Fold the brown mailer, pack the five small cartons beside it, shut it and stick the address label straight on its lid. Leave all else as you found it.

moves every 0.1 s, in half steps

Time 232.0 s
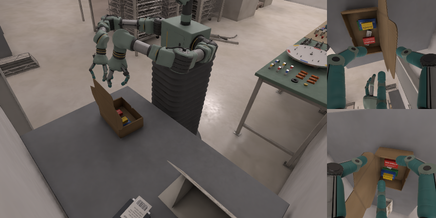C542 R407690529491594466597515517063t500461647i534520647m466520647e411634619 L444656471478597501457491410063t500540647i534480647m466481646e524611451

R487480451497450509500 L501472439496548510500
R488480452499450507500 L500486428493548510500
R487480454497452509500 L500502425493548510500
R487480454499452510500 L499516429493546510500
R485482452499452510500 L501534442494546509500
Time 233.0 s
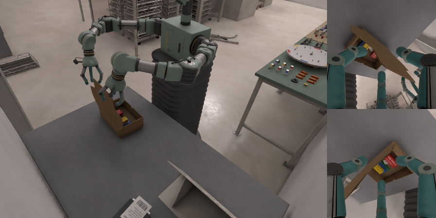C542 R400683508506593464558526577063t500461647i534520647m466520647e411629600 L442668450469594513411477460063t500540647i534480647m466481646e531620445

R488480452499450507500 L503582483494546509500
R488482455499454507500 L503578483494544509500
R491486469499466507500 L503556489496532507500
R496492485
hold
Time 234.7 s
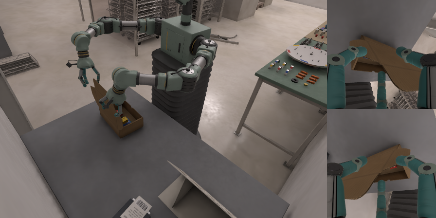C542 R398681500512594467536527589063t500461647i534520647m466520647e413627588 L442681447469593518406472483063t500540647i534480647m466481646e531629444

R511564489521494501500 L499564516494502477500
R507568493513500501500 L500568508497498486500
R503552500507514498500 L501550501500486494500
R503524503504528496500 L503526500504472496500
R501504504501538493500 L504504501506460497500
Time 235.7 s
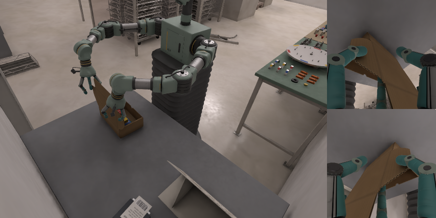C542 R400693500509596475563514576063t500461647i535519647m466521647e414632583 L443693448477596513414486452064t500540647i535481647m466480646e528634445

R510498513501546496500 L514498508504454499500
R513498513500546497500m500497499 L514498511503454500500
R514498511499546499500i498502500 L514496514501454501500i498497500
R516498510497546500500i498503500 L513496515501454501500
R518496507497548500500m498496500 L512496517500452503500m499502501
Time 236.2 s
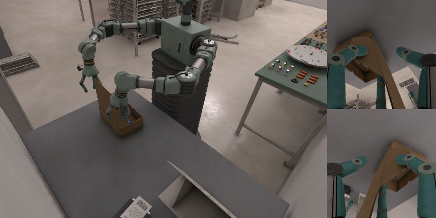C542 R401693502502596473586512550063t500461647i536518647m467522646e413632588 L445693450474596507436488424064t500540647i535482647m466479646e532634443

R523496505496548501500i497503500 L509498520500454503500i498497499m499502501
R527496501494544500500i497503500m497496500 L509498525501456504500i498497499
R531496500491540497500i497503500m497496500 L505496530504460507500i498497499m498502500
R535496492487532490500 L501496537511466511500i498497500m498502500
R541496487480526486500 L495494543517474517500
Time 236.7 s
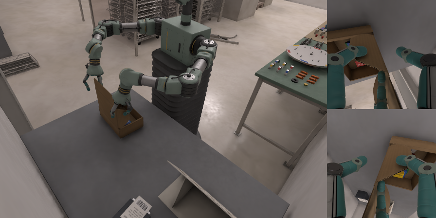C542 R406692502494595470597513522063t500461647i535520647m466518646e412633591 L446693454469595500461487409064t500540647i535481646m466481647e534636442

R542496477476520485500m498499501 L487494545519480521500i497496500
R536494474476514488500m498500501e499528513 L484494540517486522500m500499500
R515496490491504494500m500502501 L496496516506496508500
R490498513509496503500i496502500m501502500 L513500487494506492500
R469500523521488512500 L518498464484512479500
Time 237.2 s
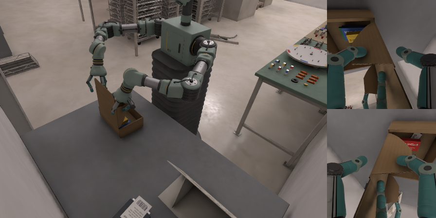C542 R411692499498592461599508513064t500461647i535521647m465519647e412636593 L444692459461592505469492405064t500540647i534479646m465481647e537640441

R458496526524486515500i496501500 L516496455483514478500i498498501
R456478519514496503500i497500499 L511478455496502487500i498500501
R459458513501510484500 L505460457514488497500
R462446510491524472500 L504448462530476504500i499502500
R466450512487528465500i501500500 L504450465535472507500
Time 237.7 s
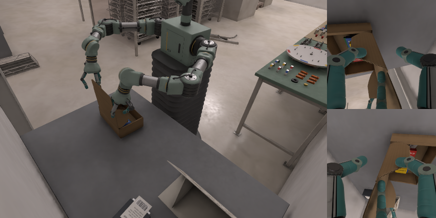C542 R402688503500595468599505514062t500461647i531521646m465520647e412631592 L446688450469595505469495405063t500540647i533478647m466480647e536635442

R473468510485530463500i502499501 L505468469538472507500i500502500
R479488507487528462500i503499501 L504486476540472505500i501501500
R483504506488528461500 L504502482541472504500m500500499
R486512506488528461500 L504512484541472504500
R486516506488528461500 L504518484541472504500
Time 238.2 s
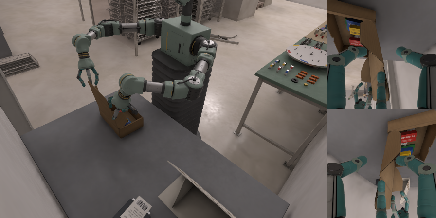C542 R398685504517589458597478494063t500461647i534520647m466520647e411636595 L447685446463589524488521403063t500540647i534480647m466480646e539639441

R487520507490528462500 L504520484541472504500
R487522507490528462500 L505522486541472504500m499501500
R489522506490526462500 L504522487538474504500
R493514504493518473500 L504516493527480504500i501500500
R497508503496510485500
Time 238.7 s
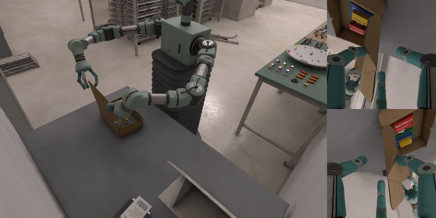C542 R395689505531580448586453479063t500461647i534520647m465519647e412644598 L447689443454580540505547412063t500540647i534479647m466480646e542647441

hold
hold
Ri500500499
hold
hold
R503474500502492513500 L499474499
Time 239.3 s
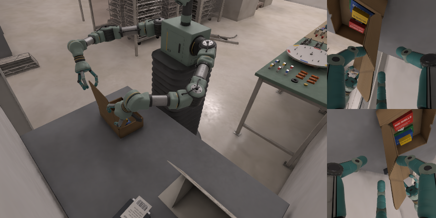C542 R395690505532578447584451478063t500461647i534520646m465519647e412645598 L447690443453578541506549413064t500540647i535479647m466480646e542648440

R500454497505484524500 L493454490
R491442486506478534500 L481454473
R481452476506476534500 L473474459
R483468478503482525500i500500501 L477492466
R488484486 L486498480
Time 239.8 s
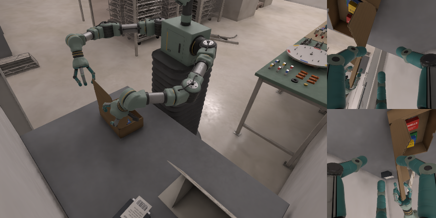C542 R392682502523585453594468489063t500461647i534520646m465519647e412636592 L443684437453578541506549413064t500540647i535479647m466480646e535643442

hold
L503496503500500500500
L504496504
R503496503
hold
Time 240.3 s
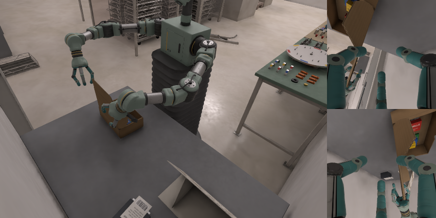C542 R391681501522586453595470490063t500461647i534520647m465519647e412635591 L442684436453578541506549413064t500540647i535479647m466480646e534643443

hold
R520502505497502494500t500505500i495497500m505498500 L507512507
R537504508494502486500 L513526513
R548506499488502475500t500501500i499499500m502500500 L520538517
R551504485485504466500t500506499i493496498m507496498 L520540520
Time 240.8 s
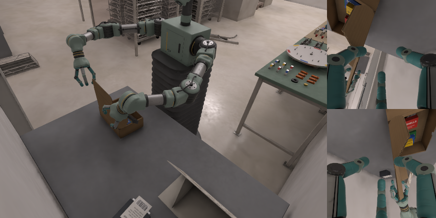C542 R394682501525584452594466490055t500465647i531518647m469518647e412638594 L443687437453578541506549413064t500540647i535479647m465480646e536645442

R549506472482504461500t500501500i499499500m501499500 L521542518
R548508465481504459500t500501500 L520540517
R548508465480504458500 L514528511
R546510467480504461500t500504500i496498500m503498500 L509514508
R535522478485504472500t500505500i495497500m504498500
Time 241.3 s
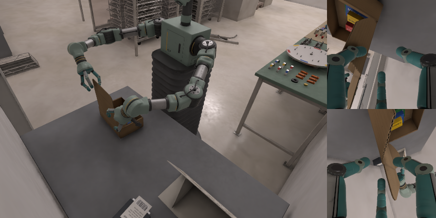C542 R405683494546565440579439494050t500467647i529516647m471517647e413648592 L446695440453578541506549413064t500540647i535480647m465480646e541650441

R520538488493502485500t500505500m504498500
R508552497t500505500i495497500m504498500
R504554501t500502500i499499500m502499500
R504540501t500504499i494496498m506497498
Rt500502500i499499500m502499500
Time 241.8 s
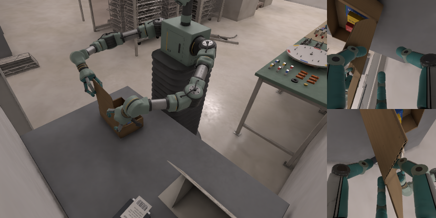C542 R408693492550560438574433496037t500474646i522513646m477513646e415655590 L446695440453578541506549413064t500540647i535480647m465480646e541651441

Rt500505499i494497498m505497498
Rt500502501i499499501m501499501
Rt500504501i497498501m503498501
Rt500504500i497499501
Rt500506500i496498500m504498500
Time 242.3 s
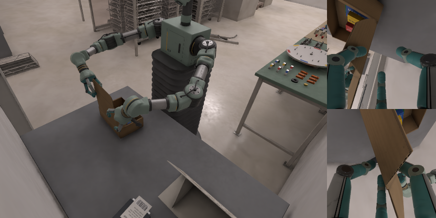C542 R408694492550560438574433496028t500479647i519510647m480511647e415656590 L446695440453578541506549413064t500540647i535480647m465480646e541651441

Rt500506500i495497500m505497500
Rt500505500i495497500
Rt500505500i495497500m504497500
Rt500505500i495497500m505497500
Rt500504500i500500499m505497500
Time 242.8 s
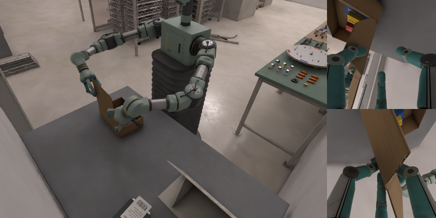C542 R408694492550560438574433495011t500488647i512507647m487507647e415656590 L446695440453578541506549413064t500540647i535480647m465480646e541651441

Rm505497500
R503498503t500504498i493496497m505497497
Rt500509495i486492493m510494493
Rt500512493i481489490m514492490
Rt500509495i485491491m512494493
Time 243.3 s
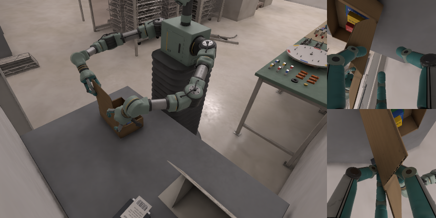C542 R408694492550560438574433496001t500493645i509505646m493503644e415656590 L446695440453578541506549413064t500540647i535480647m465480646e541651441

Rt500506497i489494494m507498496
hold
hold
Ri490493494
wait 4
R501496504
hold
Rt500505497m507499497
hold
hold
R501496504 L502496507
L502496513
L503496528
L506496545
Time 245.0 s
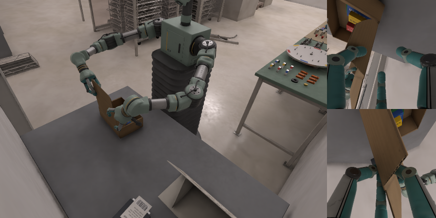C542 R408694493550560438574433495001t500492645i509505646m492503645e415656590 L447695442453578541506549413064t500540647i535480647m465480646e541651441

L504494557
L497494561t500499500i498501500
L484496557504502504500i499500500m501500501
R503496503 L474498553509504508500t500497500i497500500m503501501
L468500544514504511500t500496499i494501498m505503499
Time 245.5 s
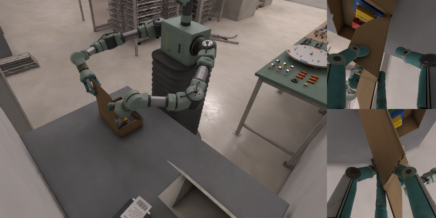C542 R408694493550560438575433495001t500492645i509505646m493503645e415656590 L444695453452576543504551414059t500538647i533483647m467481647e543653441

Rt500506497i489493493 L469502537517506508500t500491498i488505497m511506497
L476500527516504507500t500486497i482508495m516509495
Rt500508496i487492492m508499496 L483500517513504507500t500488497m513508496
Rt500509495i485492491m510498495 L489500511509502506500t500494499i489503497m507504498
Rt500510495i484491490m511497494 L492500509509502506500t500504501i498497500m498497501
